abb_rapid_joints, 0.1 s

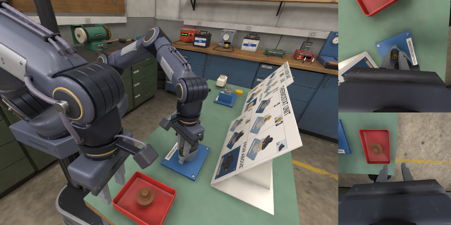R joints 15 23 7 88 -25 68 1, 478 -336 171, 0 0 -100, 0 -100 0, 36. L joints -21 69 25 51 -41 78 -77, 565 -88 92, 0 0 -100, -82 57 0, 21. Torso joints 529. Camera 642 -484 493, -28 80 -54, 93 36 6
T_ROB_R: MoveAbsJ [14.8,22.5,7.3,88.5,-24.6,68.0,0.9], vmax, fine, tool0;
T_ROB_R: g_MoveTo 35.9;
T_ROB_L: MoveAbsJ [-20.5,69.3,25.4,51.5,-41.5,78.0,-77.3], vmax, fine, tool0;
T_ROB_L: g_MoveTo 21.1;
Set_torso [529.1];

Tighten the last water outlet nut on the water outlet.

T_ROB_L: MoveAbsJ [-22.4,68.4,20.7,51.6,-37.1,76.7,-50.9], vmax, fine, tool0;
